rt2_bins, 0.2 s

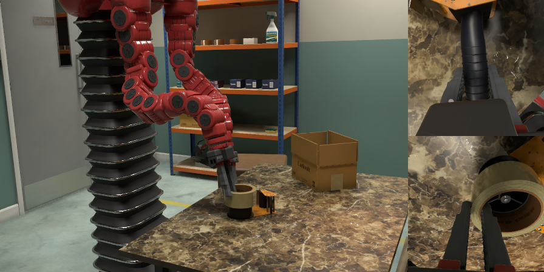R 583 -330 91, 31 -8 -95, 25 97 0, 13. L 492 -153 27, 23 -20 -95, -69 -72 -2, 29. Camera 1175 -1508 535, -49 85 -20, 87 49 -3

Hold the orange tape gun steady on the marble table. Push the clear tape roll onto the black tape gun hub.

0 128 128 118 128 128 128 255 128 128 128 128 128 128 255
